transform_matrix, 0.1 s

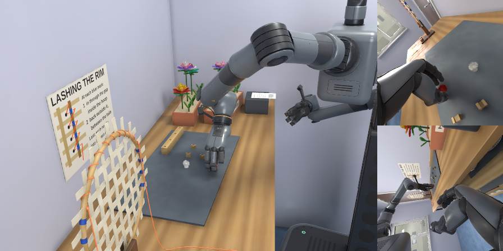R 217 -57 941, -34 83 44, 64 55 -53, 50, tips 17 13 124, 27 79 125, 6 80 125, -16 80 121. L 396 421 893, 0 0 -100, 18 -98 0, 30, tips 17 -23 124, 26 -70 125, 6 -70 125, -13 -40 67. Base. Camera -26 1328 1491, 45 -79 -41, -88 -47 -5
right matrix: 0.683 0.645 -0.343 0.217 -0.100 0.548 0.831 -0.057 0.723 -0.533 0.439 0.941; gripper: 0.050; thumb: 0.017 0.013 0.124; index: 0.027 0.079 0.125; middle: 0.006 0.080 0.125; ring: -0.016 0.080 0.121
left matrix: 0.984 0.179 -0.001 0.396 0.179 -0.984 -0.001 0.421 -0.001 0.000 -1.000 0.893; gripper: 0.030; thumb: 0.017 -0.023 0.124; index: 0.026 -0.070 0.125; middle: 0.006 -0.070 0.125; ring: -0.013 -0.040 0.067
base: 0.000 0.000 0.000

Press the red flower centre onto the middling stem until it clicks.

right matrix: 0.683 0.645 -0.343 0.217 -0.100 0.548 0.830 -0.057 0.724 -0.533 0.439 0.941; middle: 0.006 0.081 0.125
left matrix: 0.984 0.179 -0.001 0.396 0.179 -0.984 -0.001 0.420 -0.001 0.001 -1.000 0.893; gripper: 0.017; thumb: 0.017 -0.031 0.124; index: 0.026 -0.065 0.125; middle: 0.006 -0.064 0.125; ring: -0.013 -0.040 0.066
